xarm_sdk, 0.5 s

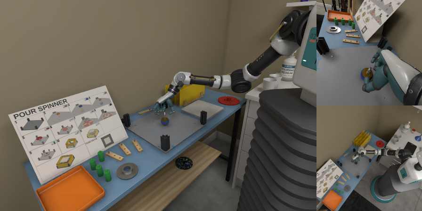R 506 -370 72, -3 36 -93, 99 13 2, 32, tips 15 14 108, 16 79 107, 6 43 74, -10 41 64, -21 39 57. Base. Camera 502 528 573, 4 -90 -44, -100 -1 -5
arm.set_servo_cartesian([506.5, -369.9, 72.0, 179.0, -20.9, 97.7])
arm.set_gripper_position(283)
arm.move_thumb(15.4, 13.9, 107.6)
arm.move_index(15.9, 78.5, 107.2)
arm.move_middle(6.2, 43.2, 73.6)
arm.move_ring(-9.8, 40.5, 64.2)
arm.move_little(-21.3, 39.1, 57.5)
base.move(0.0, 0.0, 0.0)

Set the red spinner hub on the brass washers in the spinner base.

arm.set_servo_cartesian([466.9, -378.9, 132.6, 179.2, -16.9, 84.0])
arm.set_gripper_position(275)
arm.move_thumb(16.0, 15.3, 107.4)
arm.move_index(16.4, 78.5, 107.4)
arm.move_middle(6.2, 43.2, 73.8)
arm.move_ring(-9.8, 40.1, 65.0)
arm.move_little(-21.3, 39.1, 59.5)
